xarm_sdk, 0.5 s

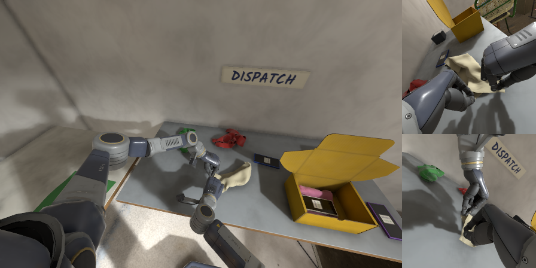R 467 30 24, 41 0 -91, 89 -21 40, 0, tips 14 39 124, 18 49 125, 6 43 71, -10 41 63, -21 40 57. L 536 34 30, -14 -3 -99, -16 99 0, 0, tips 15 -39 124, 17 -50 125, 7 -43 69, -10 -41 61, -21 -40 55. Base. Head 10 42. Camera 116 15 685, 73 13 -67, 17 -98 0
right.set_servo_cartesian([467.0, 30.2, 23.5, 156.3, -4.9, 78.6])
right.set_gripper_position(0)
right.move_thumb(13.7, 38.7, 124.4)
right.move_index(17.8, 49.4, 125.0)
right.move_middle(6.4, 43.4, 70.7)
right.move_ring(-9.7, 40.7, 62.9)
right.move_little(-21.5, 39.7, 56.7)
left.set_servo_cartesian([535.6, 33.6, 30.1, -179.8, -8.2, -170.6])
left.set_gripper_position(0)
left.move_thumb(14.8, -39.3, 124.2)
left.move_index(17.0, -50.5, 125.4)
left.move_middle(6.5, -43.5, 68.8)
left.move_ring(-10.0, -41.4, 61.1)
left.move_little(-21.4, -40.2, 55.4)
base.move(0.0, 0.0, 0.0)
head.move(10.0, 42.1)

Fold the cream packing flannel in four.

right.set_servo_cartesian([466.3, 31.1, 15.3, 156.4, -5.0, 78.6])
right.move_thumb(15.7, 46.8, 121.4)
right.move_index(18.9, 45.4, 123.0)
right.move_middle(6.4, 43.4, 71.1)
right.move_ring(-9.7, 40.6, 63.7)
right.move_little(-21.3, 39.1, 57.0)
left.set_servo_cartesian([533.8, 33.7, 13.7, -179.9, -8.2, -170.5])
left.set_gripper_position(3)
left.move_thumb(15.2, -43.9, 122.8)
left.move_index(17.5, -46.3, 123.5)
left.move_middle(6.5, -43.4, 68.6)
left.move_ring(-10.1, -41.6, 61.3)
left.move_little(-21.0, -40.2, 55.3)
